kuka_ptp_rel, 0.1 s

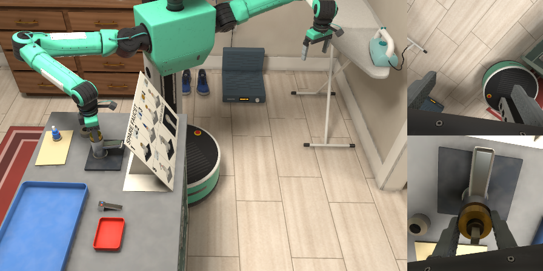R joints 48 104 -49 123 -82 83 123, 381 -513 123, 0 0 -100, 98 -20 0, 44. L joints 143 70 -126 104 108 -100 30, 510 468 266, 0 0 -100, 0 -100 0, 110. Torso joints 616. Base. Camera 1519 -688 1187, -61 36 -70, 50 87 1

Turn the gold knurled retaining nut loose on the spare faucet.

R: PTP_REL {A1 -0.08, A2 0.00, A3 0.07, A4 -0.02, A5 0.02, A6 0.00, A7 -10.78}
R: GRIP(33.8)
